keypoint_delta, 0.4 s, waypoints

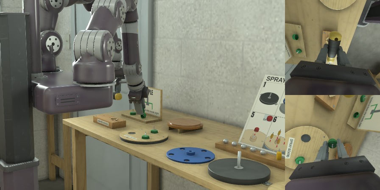R -5 341 1653, 16 85 51, 24 -53 81, 29. L -130 297 1748, -2 100 1, -82 -1 -57, 32. Base. Camera 447, 0 17 99, 100 -1 0

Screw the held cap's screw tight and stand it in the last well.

R503508506467513401466558396 L487525513544500508460499489 B500500500
